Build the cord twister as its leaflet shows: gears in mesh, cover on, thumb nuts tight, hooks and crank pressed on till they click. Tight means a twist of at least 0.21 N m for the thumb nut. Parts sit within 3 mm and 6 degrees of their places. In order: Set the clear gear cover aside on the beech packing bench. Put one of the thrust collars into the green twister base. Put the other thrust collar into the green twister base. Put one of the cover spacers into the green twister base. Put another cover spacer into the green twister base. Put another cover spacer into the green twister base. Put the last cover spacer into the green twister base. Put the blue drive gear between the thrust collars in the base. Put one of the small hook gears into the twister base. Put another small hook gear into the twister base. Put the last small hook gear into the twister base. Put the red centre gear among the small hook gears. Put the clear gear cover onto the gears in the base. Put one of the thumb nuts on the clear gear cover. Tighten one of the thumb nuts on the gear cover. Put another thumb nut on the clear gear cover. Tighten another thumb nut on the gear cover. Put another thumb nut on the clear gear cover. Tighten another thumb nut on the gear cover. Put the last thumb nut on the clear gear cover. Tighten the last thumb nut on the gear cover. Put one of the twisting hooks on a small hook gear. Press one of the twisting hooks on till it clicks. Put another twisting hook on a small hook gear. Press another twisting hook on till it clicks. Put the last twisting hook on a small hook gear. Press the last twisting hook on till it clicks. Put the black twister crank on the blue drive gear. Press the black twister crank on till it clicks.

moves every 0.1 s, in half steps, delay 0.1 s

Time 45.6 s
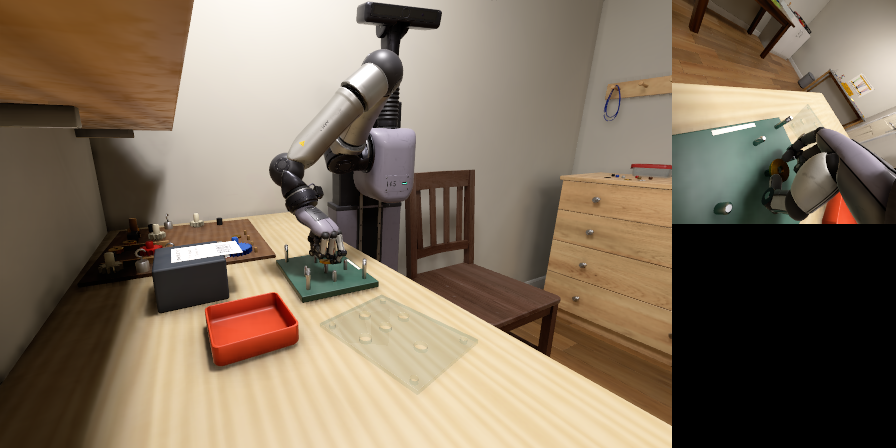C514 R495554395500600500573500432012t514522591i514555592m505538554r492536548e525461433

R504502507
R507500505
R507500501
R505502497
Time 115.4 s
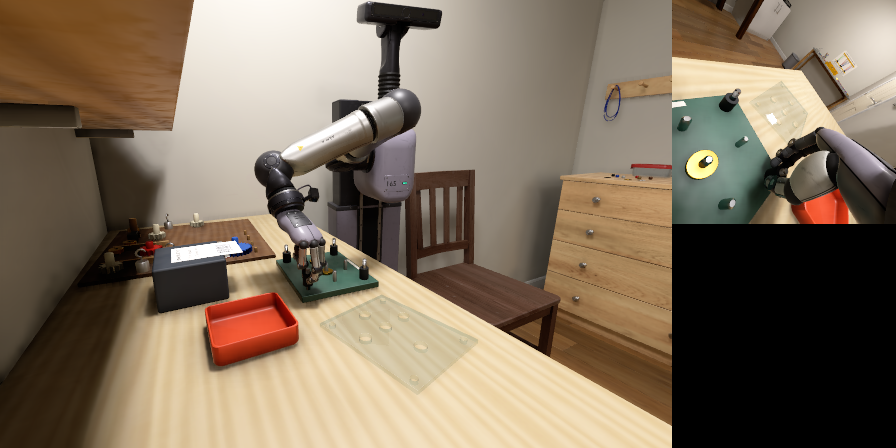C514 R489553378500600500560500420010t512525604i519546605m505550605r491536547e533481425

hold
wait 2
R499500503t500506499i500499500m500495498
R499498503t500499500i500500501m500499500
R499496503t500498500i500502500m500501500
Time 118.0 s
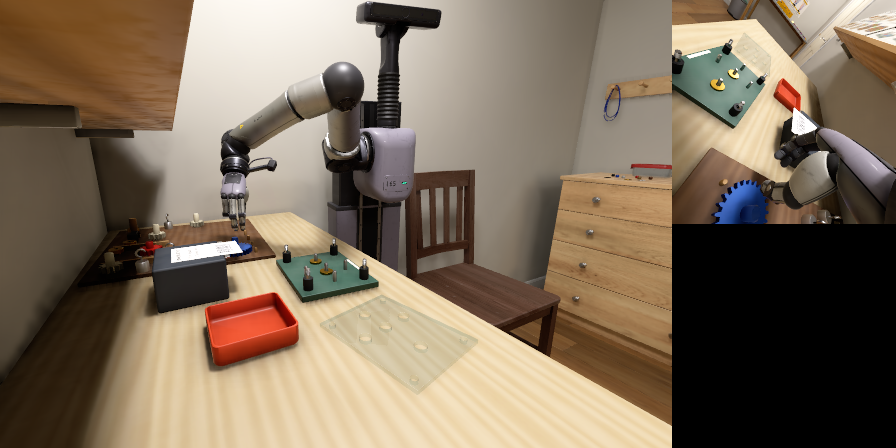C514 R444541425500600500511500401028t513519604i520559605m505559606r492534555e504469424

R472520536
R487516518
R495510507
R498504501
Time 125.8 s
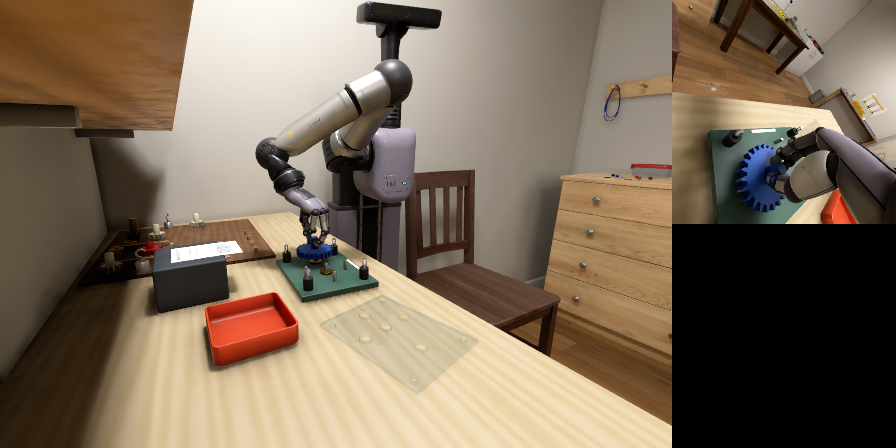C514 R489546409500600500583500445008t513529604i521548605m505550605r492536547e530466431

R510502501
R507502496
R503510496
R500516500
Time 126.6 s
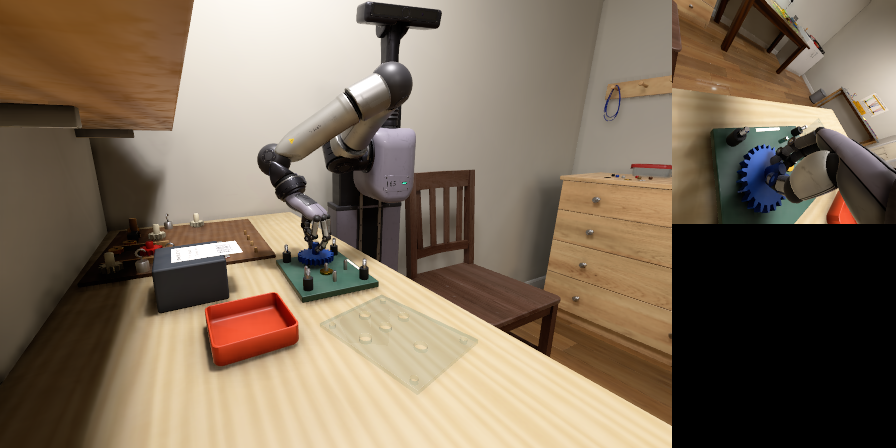C514 R489550410500600500584500445008t513529604i521548605m504550605r492536547e529467430

hold
Rt501509497i498495498m500495498
R501498502t500503499i499498499m500498499
R501496502t500499500i500501500m500501500
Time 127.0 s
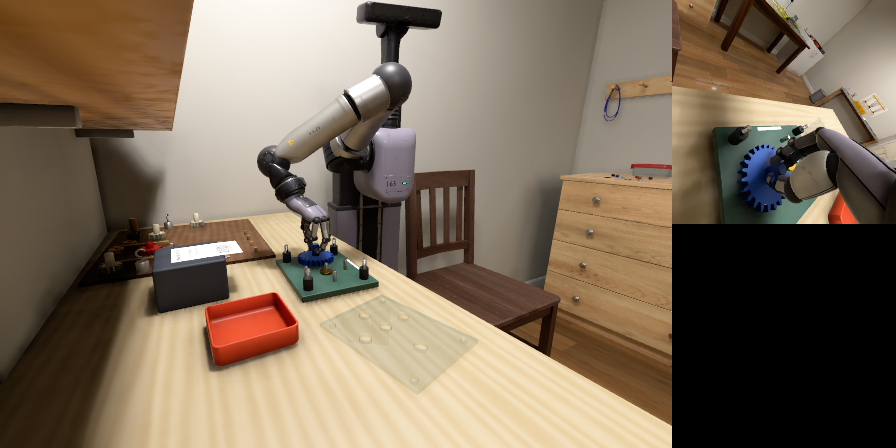C514 R489550410500600500583500445008t512528604i520549605m504550605r492536547e529468430

R501492502t500498500i501502500m500502500
R501476502t500497500i500503500m500503500
R497458504498502501500t501500500i500500499m500500499
R486436512500508500500t500495500i500506500m500504500r500500501
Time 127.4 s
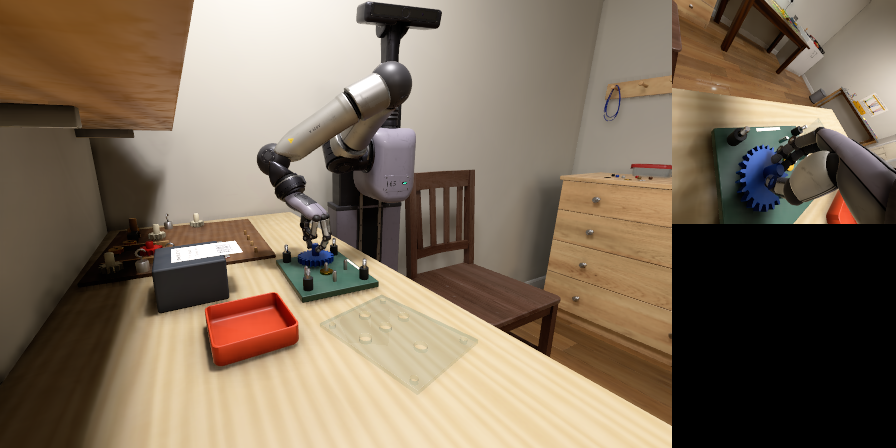C514 R489548410500600500583500445014t512526604i521551605m504553605r492536547e529467430

R469428522500514500500t500494500i500508500m500506500r500499504
R442442536500526500500m501506501r500498505
R420466550500536500500i499504500r500498505
R404486559500544500500r500499504
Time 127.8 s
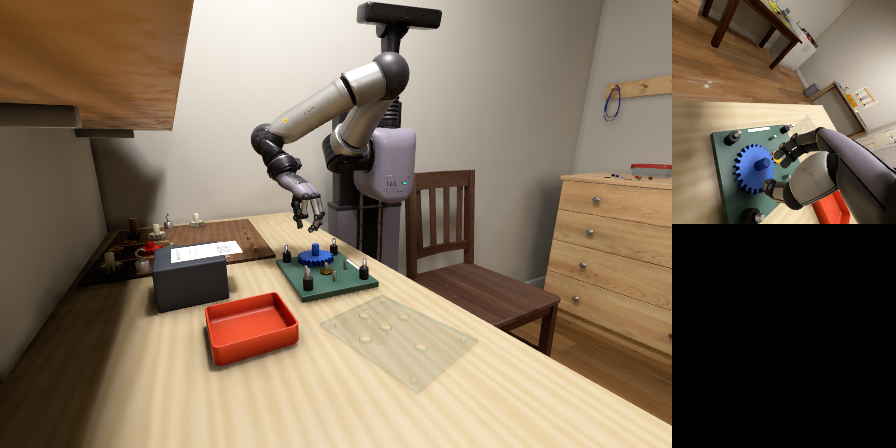C514 R483538413500600500578500437025t512520604i521559605m505559605r492534551e528462434

R398496564500546500500t500499501m500501500r500500503
R400500568500548500500
R402502571501548502500
R409502575501548502500
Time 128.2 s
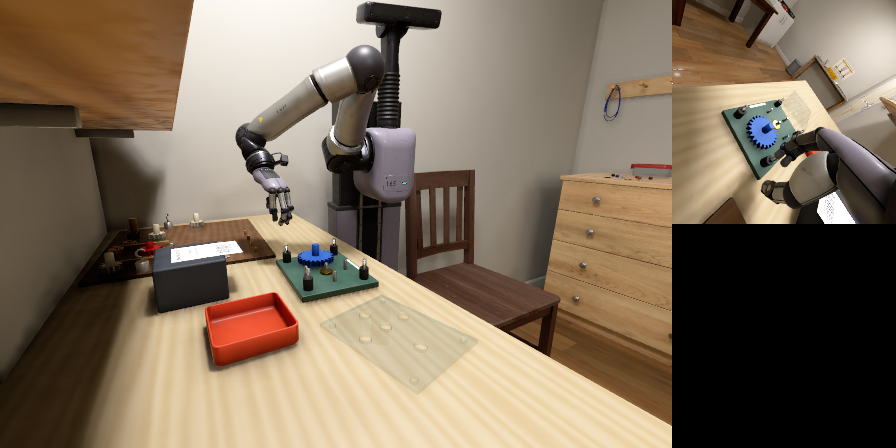C514 R466538424501600500559499419028t512519605i520560605m505560605r492534555e515459432

R413502579501548502500
R417504582501548502500
R420504582500548500500
R422504583500548500500
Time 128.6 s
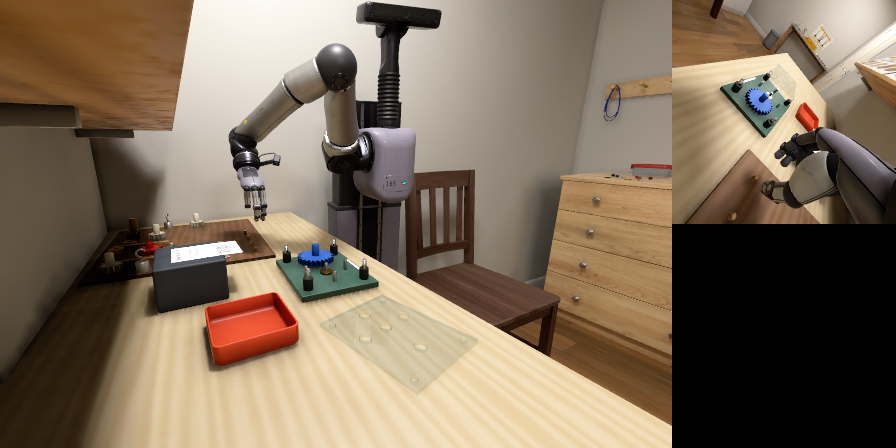C514 R452538436500600500535500406028t512519605i520560605m505560605r492534555e501458431

R422502583500548500500
R421502581501548502500
R419502581503548501500
R418502579503550501500
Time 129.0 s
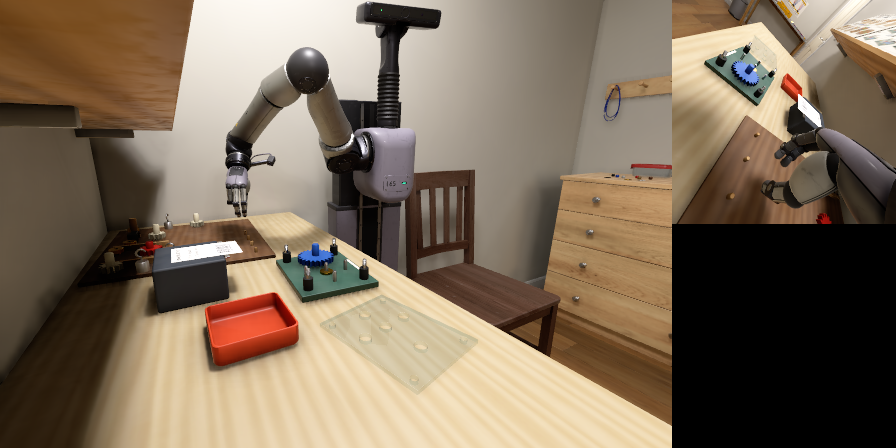C514 R438539450500600499508499400028t512519605i520560605m505560605r492534555e486459433

R415502578501550502500
R414502576501548502500
R411502576501548502500
R410502574500548500500
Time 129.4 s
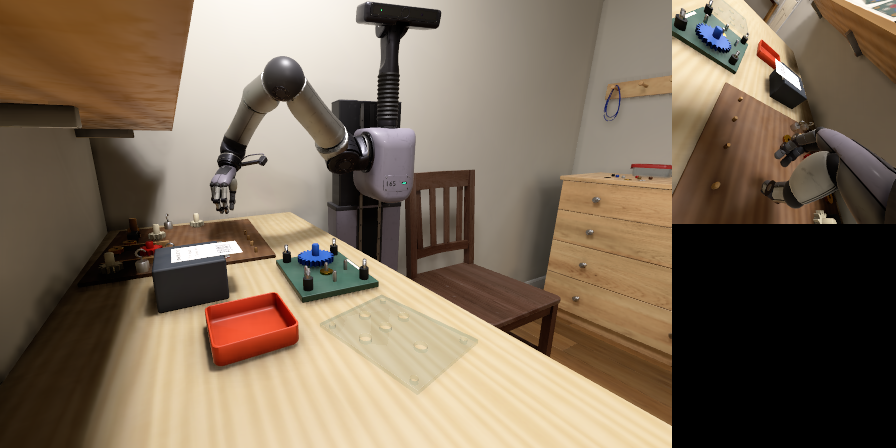C514 R424539462500600500480500402028t512519605i520560605m505560605r492534555e472463437

R410502574500548500500
R413502575501548502500
R413502575501548502500
R410502574501548502500
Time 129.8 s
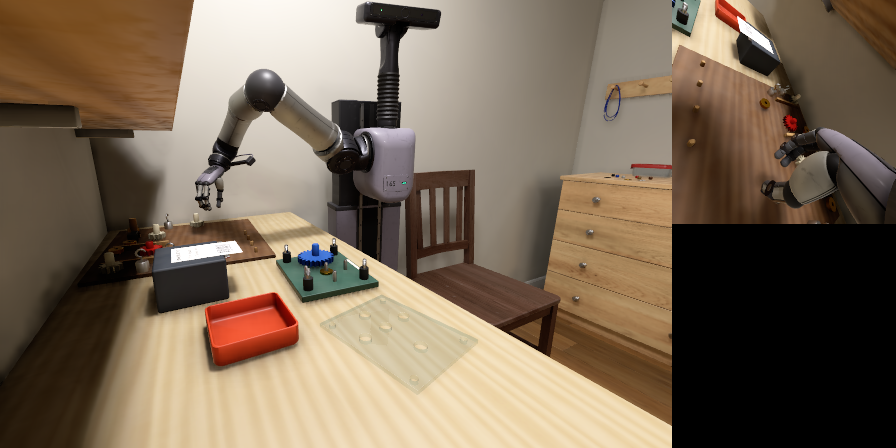C514 R409540474501600500454500411028t512519605i520560605m505560605r492534555e460467443

R412504573501548502500
R418502567501544502500
R431504558501538502500
R451508540499528503500
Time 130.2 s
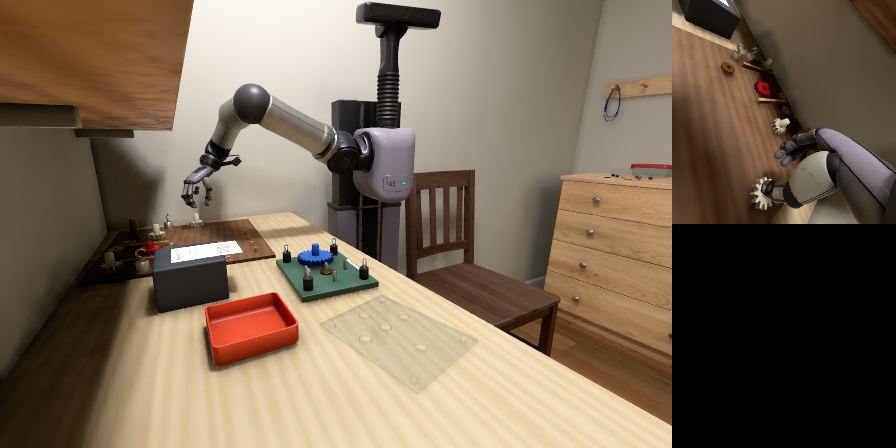C514 R395541486501600500433501426028t512519605i520560605m505560605r492534555e451474449

R472514524499518503500
R488514511
R496510502
R500504500
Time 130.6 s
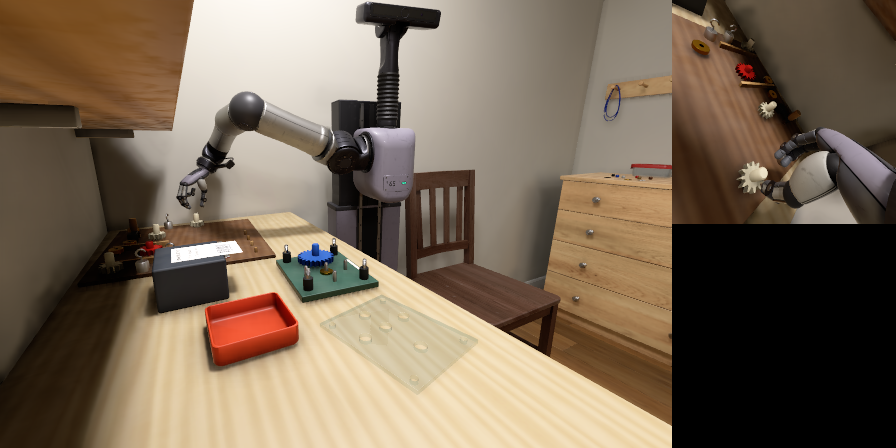C514 R390543490500600500426500433028t512519605i520560605m505560605r492534555e447478452

hold
hold
hold
R503514496
R504530495t500502500i500497501m500497500
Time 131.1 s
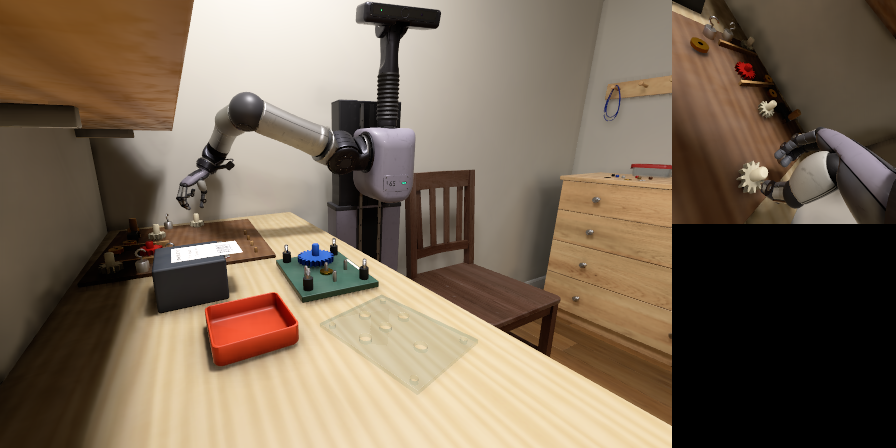C514 R389544491500600500426500433028t512519605i520560605m505560605r492534555e447478452

R504542495t501505499i500499500m500498499
R504542495t500502500i500498500m500498500
R504528498
Rt500499500
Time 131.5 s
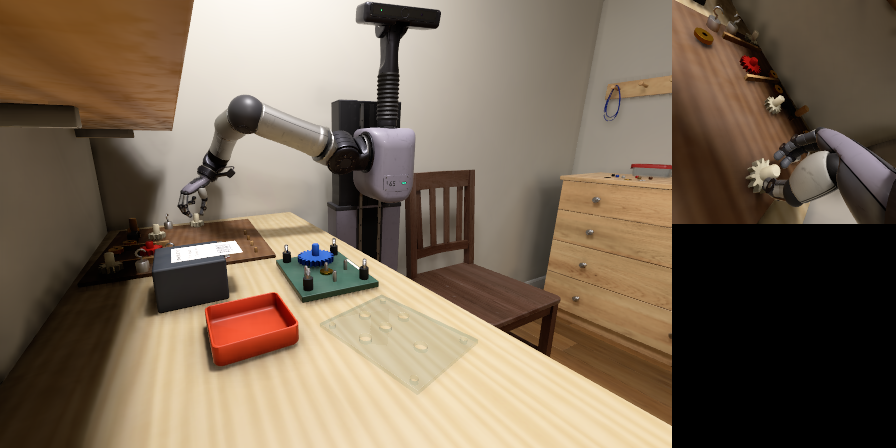C514 R390550490500600500425500433023t513522604i520558605m505557605r492534555e446479453

R502504499
Rt500504500i500496500m500496500
Rt500505500i500495500m500495500
Ri500495500m500495500
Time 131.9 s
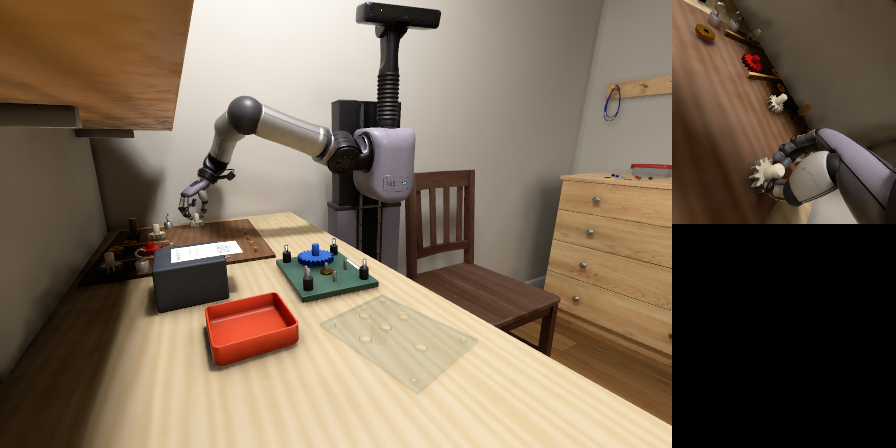C514 R390551490500600500426500433019t513523604i520555605m505555605r492534555e446480453

Rt500504500i500495500m500495500
Rt500504500i500495500m500495500
Rt500502500i500495500m500497500
Ri500499499
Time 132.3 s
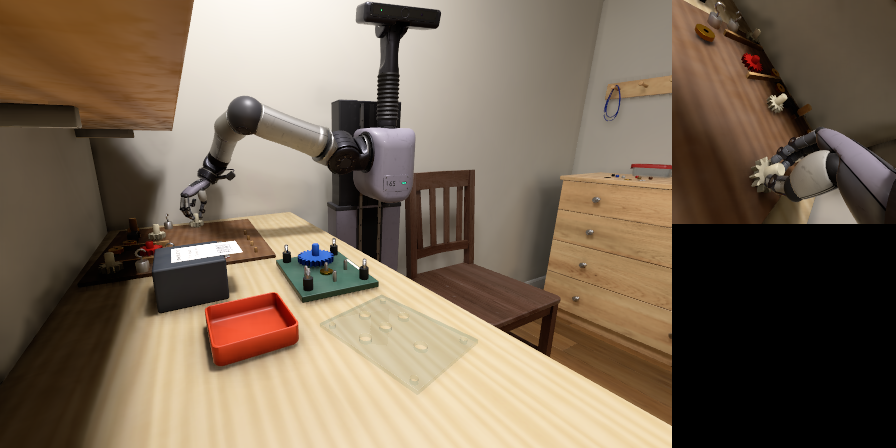C514 R390551490500600500426500433011t513527605i520550606m505550606r492534555e446480453

Rt501507498i499498499m500497498
Rt501512496i499497498m500495497r500500498
Rt501513496i499495498m500494497
Rr500500497
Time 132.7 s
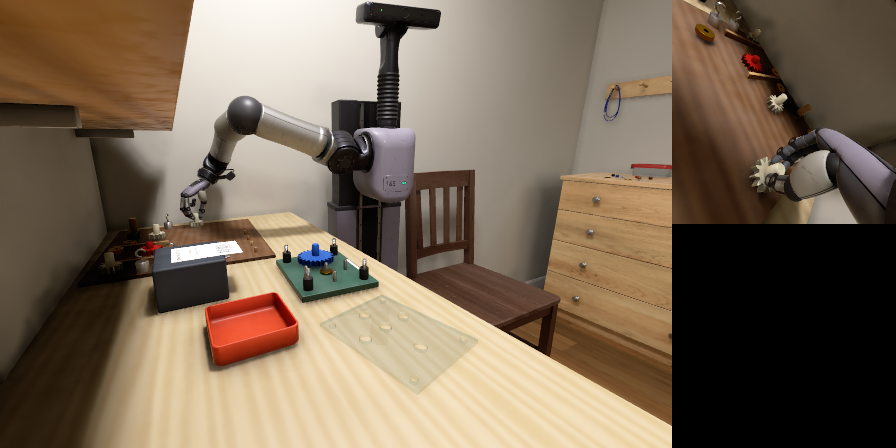C514 R389551490500600500426500433009t513528604i520550605m505550605r492534554e446480453

Rt501511496
Rr500500498
Rr500500498
hold
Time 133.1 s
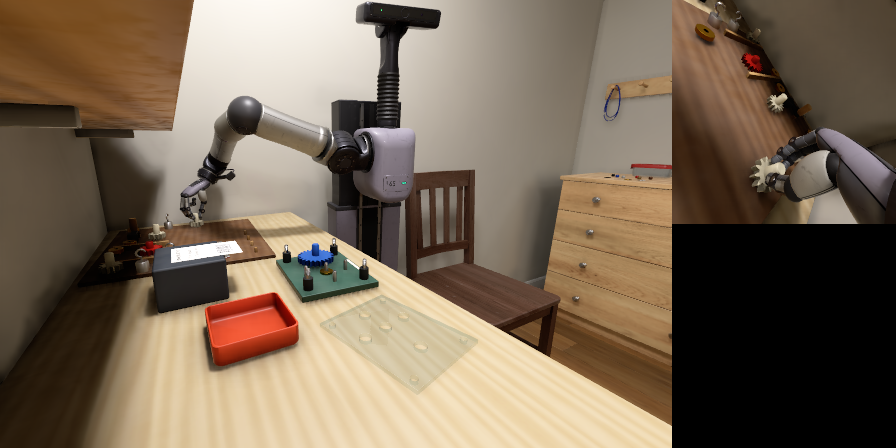C514 R390551490500600500426500433009t513528604i520549605m506550605r492534551e446480453

Rr500500498
hold
R503490501r500501498
R503474501
R507466496500498500500
R513468491500494500500
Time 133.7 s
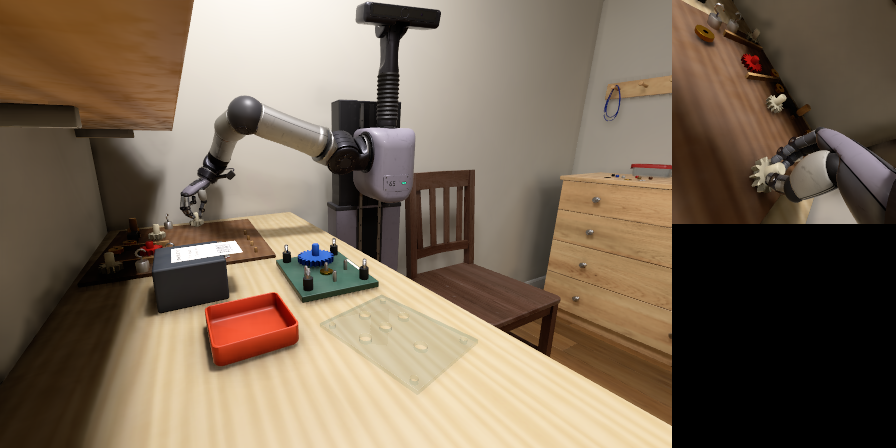C514 R390550490500600500425500433009t513528604i520549605m506550605r492535548e446480453

R527476478500486500500r500501499
R545482466500474500500
R565486451500464500500e531464478
R578488442500456500500e540460474
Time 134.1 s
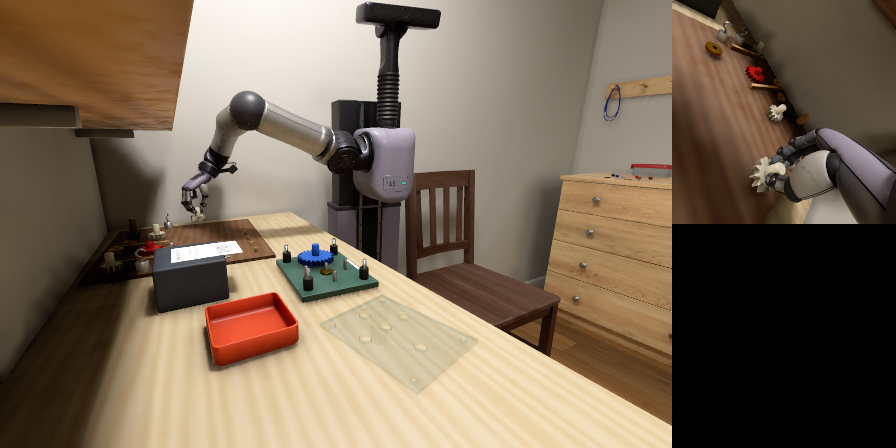C514 R393546487500600500430500428009t513528604i520549605m506550605r492536547e449477451

R584488436500454500500e546460471
R586488433502452499500e549464469
R586488433501450497500
R586488433499450498500
